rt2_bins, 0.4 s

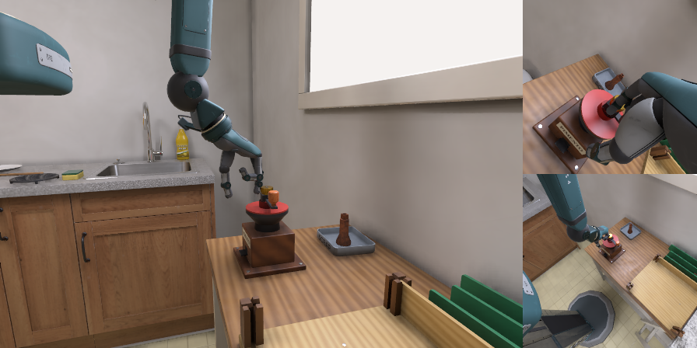R 466 59 1028, 0 0 -100, 99 10 0, 33, tips 15 13 125, 15 79 126, 6 44 74. Base. Camera 271 -562 1189, 35 92 -19, 93 -36 -1

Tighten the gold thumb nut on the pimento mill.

0 144 137 128 128 128 132 164 128 128 128 128 129 128 128 128 128 128 128 128
